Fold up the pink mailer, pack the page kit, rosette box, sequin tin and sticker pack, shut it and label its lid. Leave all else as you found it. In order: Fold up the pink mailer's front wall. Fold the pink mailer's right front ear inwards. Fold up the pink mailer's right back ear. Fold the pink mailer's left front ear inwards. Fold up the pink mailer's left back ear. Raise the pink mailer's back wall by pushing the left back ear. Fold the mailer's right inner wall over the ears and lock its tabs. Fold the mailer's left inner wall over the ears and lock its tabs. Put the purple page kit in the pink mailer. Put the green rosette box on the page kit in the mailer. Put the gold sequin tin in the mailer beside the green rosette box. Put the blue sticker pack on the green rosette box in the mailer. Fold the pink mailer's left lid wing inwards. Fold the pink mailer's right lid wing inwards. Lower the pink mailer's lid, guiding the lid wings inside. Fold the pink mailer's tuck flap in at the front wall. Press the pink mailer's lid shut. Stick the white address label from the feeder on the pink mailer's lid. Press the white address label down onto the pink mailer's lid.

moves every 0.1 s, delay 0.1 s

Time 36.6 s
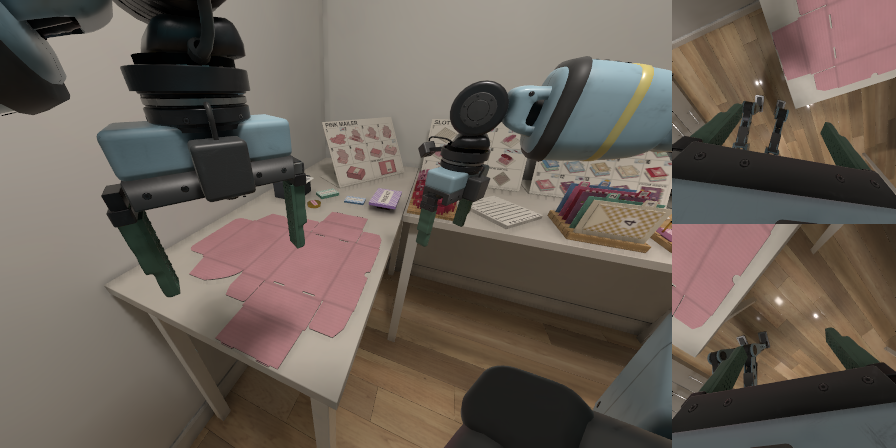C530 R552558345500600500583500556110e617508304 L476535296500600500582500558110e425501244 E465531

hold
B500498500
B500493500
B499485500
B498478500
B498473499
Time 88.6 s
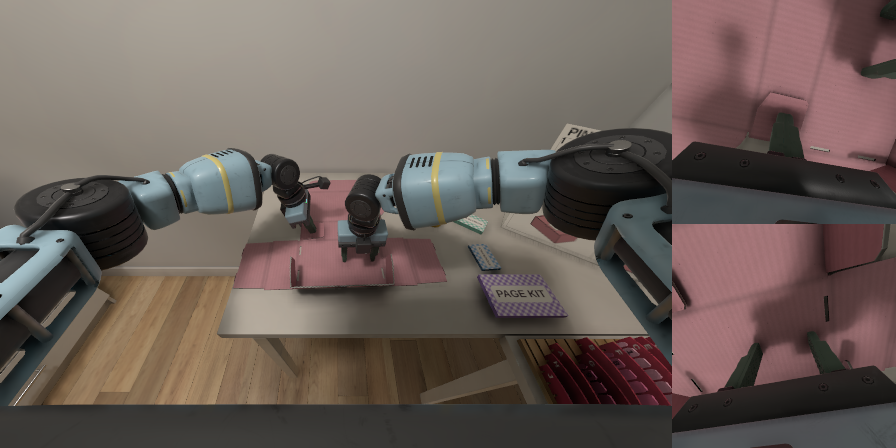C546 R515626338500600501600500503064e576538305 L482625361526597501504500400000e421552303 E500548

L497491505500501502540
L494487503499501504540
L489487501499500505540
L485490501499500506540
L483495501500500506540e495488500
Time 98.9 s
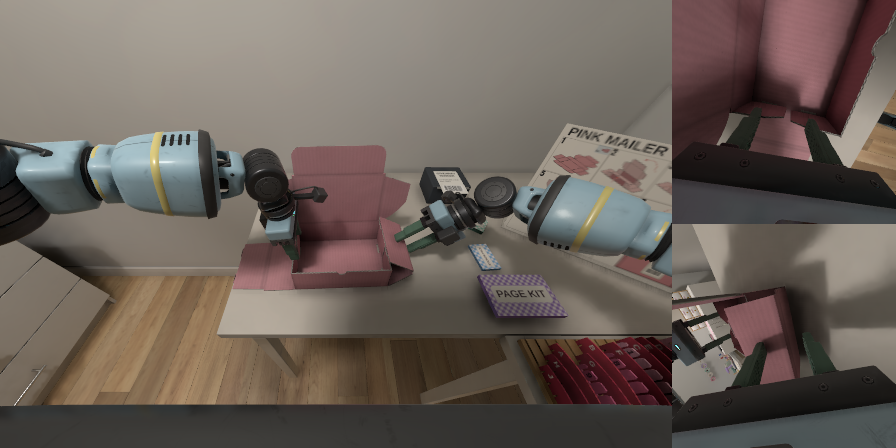C547 R541611339427569498569573502052e623551280 L474610336509599505503505400061e404534298 E500548

R478498502504500482500e480471520
R479500504508501482500e477470520
R480501507511501484500
R484504509514502486500
R490507511517503487495
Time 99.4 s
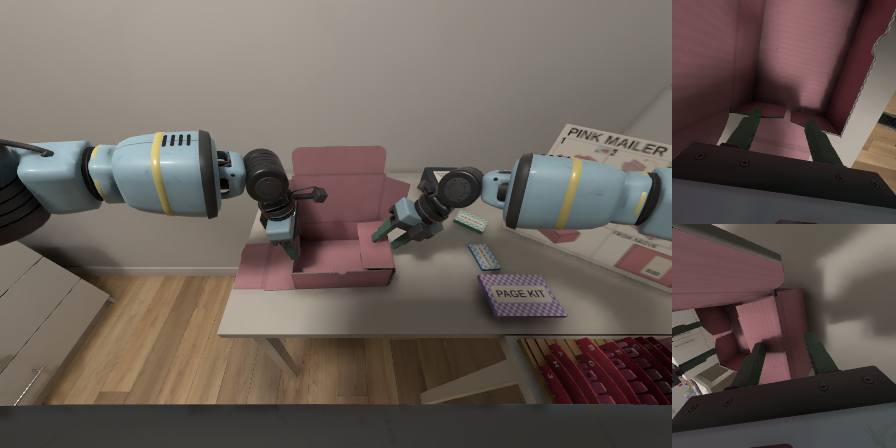C547 R529610340450586508587549508055e612537290 L474610336509599505503505400061e404534299 E500548

R495510510518503487500
R499512509518504486491
R502513507518506486500
R502514505517507486490
R505513504511507488500
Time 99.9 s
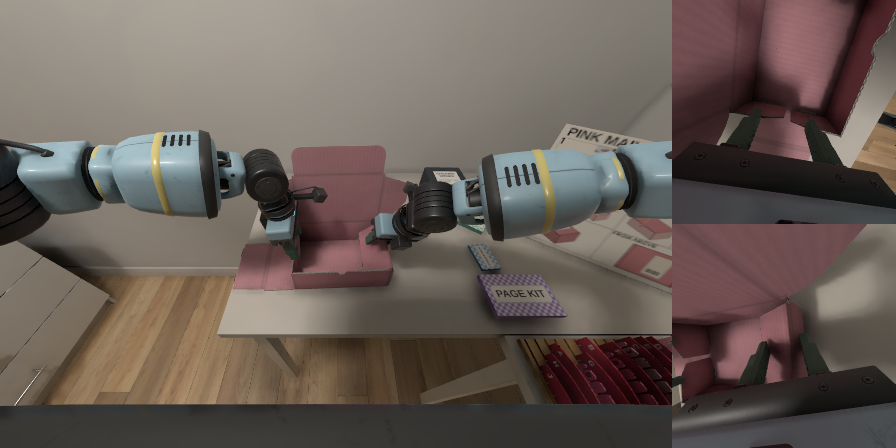C546 R527614344474588540597522514042e602527295 L474610336509599505504505400061e404534299 E500548

R504512502504506490490
R506512501500506491490
R505514501499505492490
R506516501499503494500
R504515501498501498491
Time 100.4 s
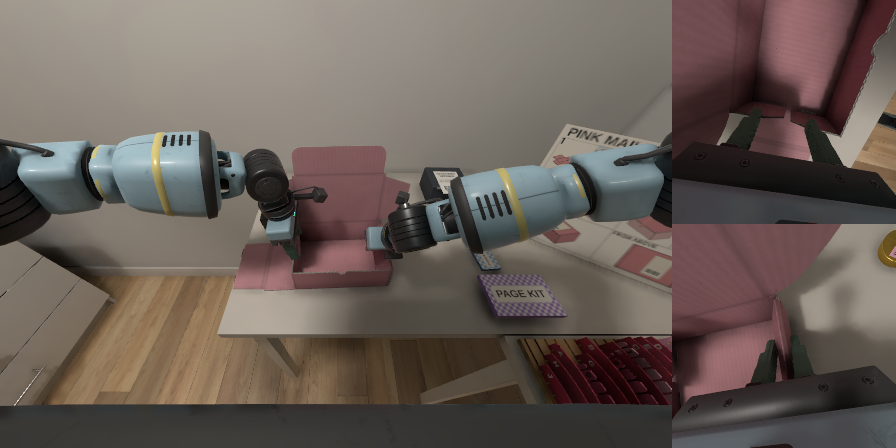C546 R530618345496586551600502505017e595529299 L474611336509599505504505400061e404534299 E500548

R503514501
R501513501
R501513500
L497521498
hold
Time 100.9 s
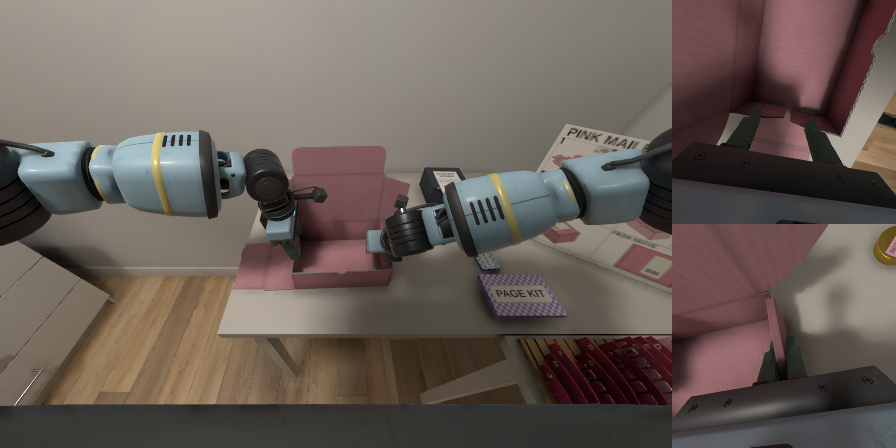C546 R531620345498586552600500504009e594531300 L474611336509599505504505400061e404535299 E500548

R500511500
hold
hold
hold
R500516500498500500500
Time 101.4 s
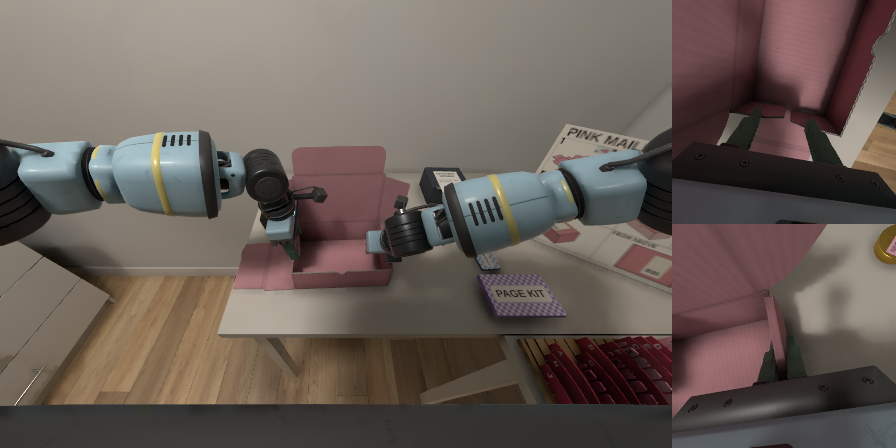C546 R531620345498586552600500504009e594531300 L474611336509599505504505400061e404535299 E500548

R500522500e503521501
R500525501e503526501
R500525500e503523500
R500524501e502519500
R500522501e499515501
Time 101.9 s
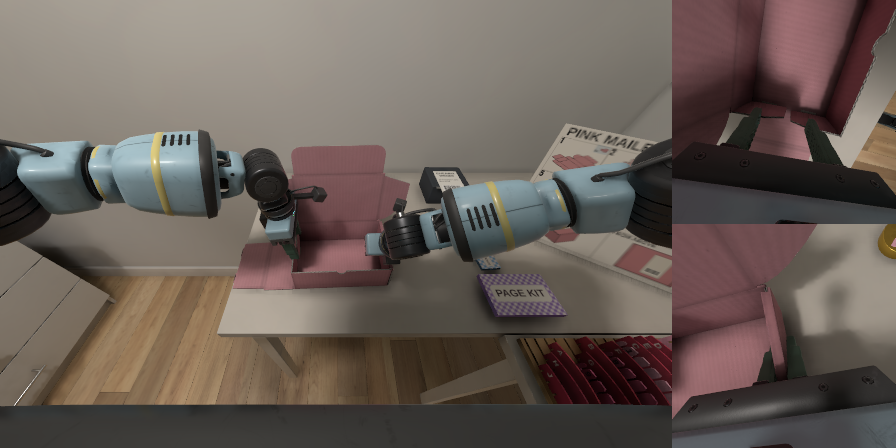C546 R531623345498586551600500503009e595536300 L474610337509599505504505400061e404535299 E500548

R500518501
R500513501
hold
R500512502 L497522498
L497521498
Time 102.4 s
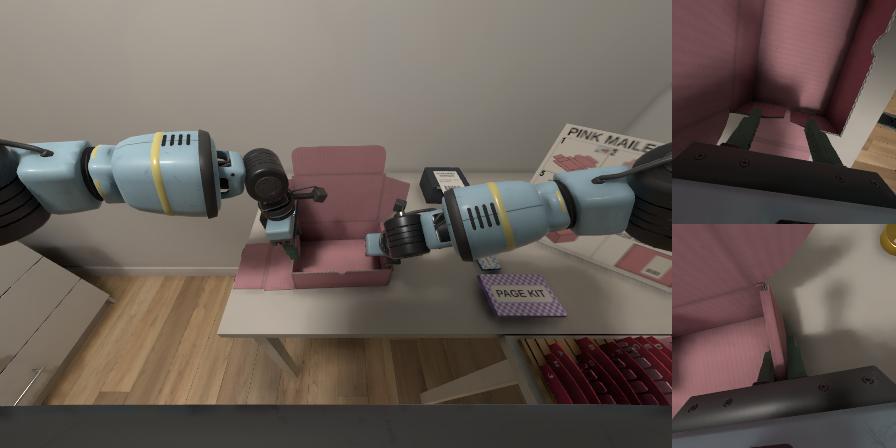C546 R531623344498587550600500503009e596536300 L474610336509599505504505400061e404534299 E500548

hold
R500512502500500500521
R500508502
R500504502
R500500502
R500498502
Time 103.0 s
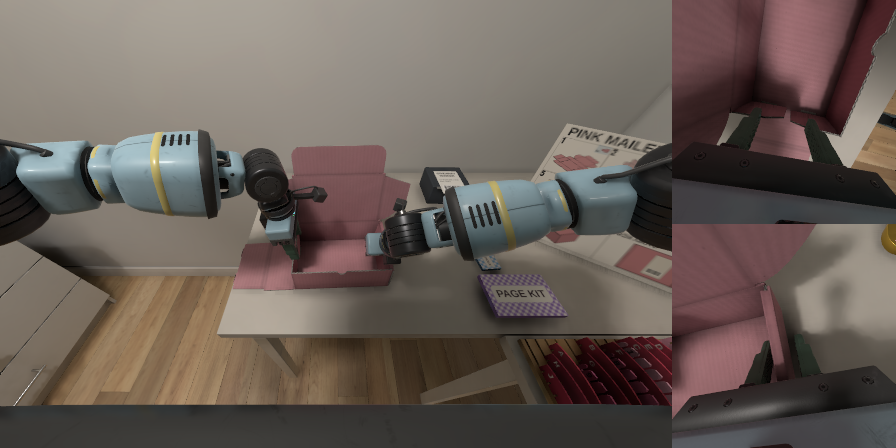C546 R531623344498587549600500504030e596536299 L474610336509599505504505400061e404534299 E500548

R501499502
R501500502
hold
hold
hold
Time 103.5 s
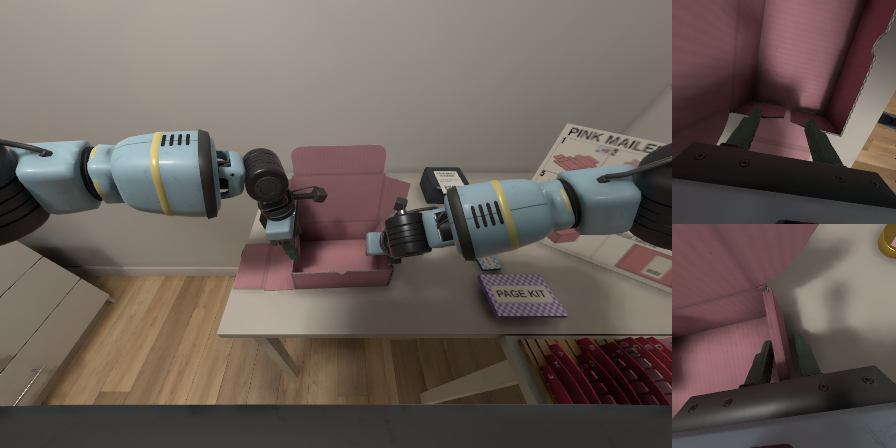C547 R531622344498587550600500503030e596536299 L474610336509599505504505400061e404534298 E500548

L498521497497500501503
L498521495494500501500
L498521493492500501503
L498521493493500501500
hold
hold
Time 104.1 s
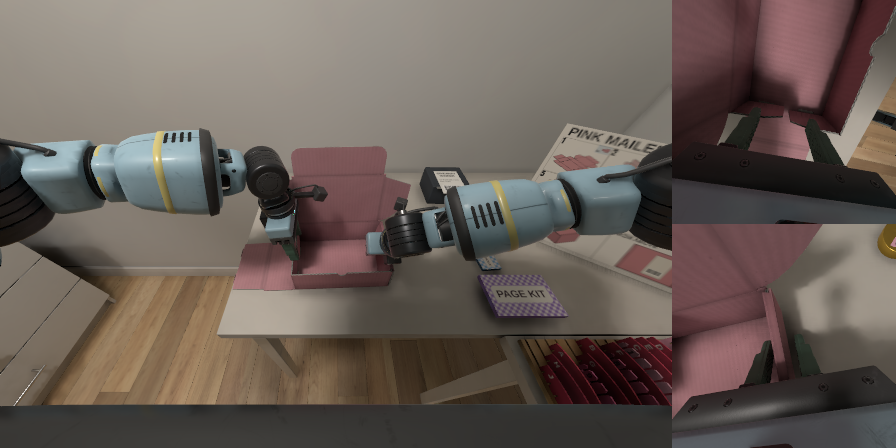C547 R531622344498587550600500503030e596536299 L474610335509600501503501400063e405535299 E500548

R500501502500500500488
R500501503
R500500504500499500488
hold
R500501503
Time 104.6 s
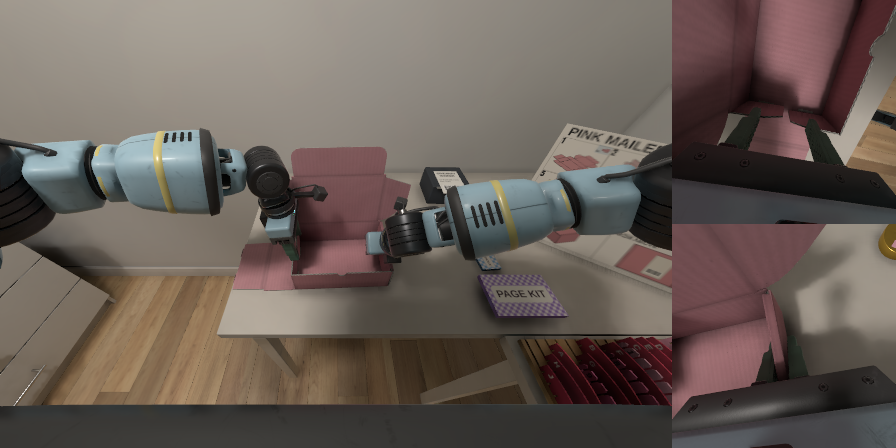C547 R531622344498587550600500504009e596536299 L474610335509600501503500400063e405535299 E500548

hold
hold
hold
R500507502
R500513502e496506502
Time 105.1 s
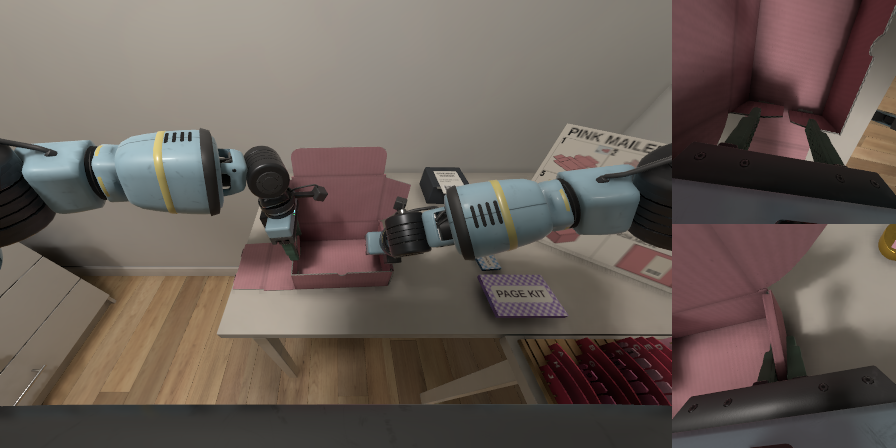C547 R531622344498587550600500504009e596536299 L474610335509600501503500400063e405535299 E500548

R500520502
R500524502
R500524502499499500497
R500520502499499500506
R500515502
